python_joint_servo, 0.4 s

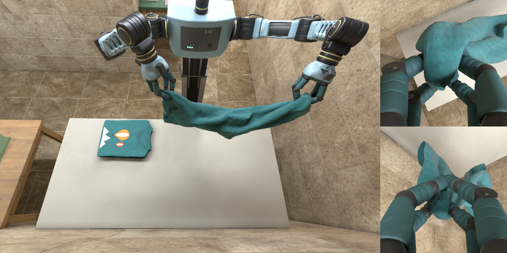R joints 105 37 -59 83 -82 105 93, 519 -142 701, 28 33 -90, -76 65 0, 0, tips 19 -1 130, 19 7 133, -19 4 132, -19 -14 132. L joints 126 58 -90 78 -75 89 -91, 562 324 716, 51 -24 -83, -43 -90 0, 1, tips 19 5 130, 19 -12 131, -19 -3 131, -19 6 131. Torso joints 938. Base. Camera 884 -81 1226, -40 4 -91, 1 100 3
right.servo_j([1.827, 0.642, -1.028, 1.448, -1.436, 1.832, 1.618])
right.gripper.move(0.000)
right.move_thumb(0.019, -0.001, 0.130)
right.move_index(0.019, 0.007, 0.133)
right.move_middle(-0.019, 0.004, 0.132)
right.move_ring(-0.019, -0.014, 0.132)
left.servo_j([2.200, 1.018, -1.569, 1.368, -1.317, 1.555, -1.586])
left.gripper.move(0.001)
left.move_thumb(0.019, 0.005, 0.130)
left.move_index(0.019, -0.012, 0.131)
left.move_middle(-0.019, -0.003, 0.131)
left.move_ring(-0.019, 0.006, 0.131)
torso.move(0.938)
base.move(0.000, 0.000, 0.000)

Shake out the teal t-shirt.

right.servo_j([1.924, 0.554, -1.001, 1.357, -1.459, 1.807, 1.677])
right.move_thumb(0.019, 0.036, 0.096)
right.move_index(0.019, -0.043, 0.072)
right.move_middle(-0.019, -0.046, 0.069)
right.move_ring(-0.019, 0.039, 0.076)
left.servo_j([2.200, 0.969, -1.577, 1.325, -1.305, 1.610, -1.602])
left.gripper.move(0.098)
left.move_thumb(0.019, 0.058, 0.130)
left.move_index(0.019, -0.058, 0.130)
left.move_middle(-0.019, -0.053, 0.131)
left.move_ring(-0.019, 0.053, 0.131)
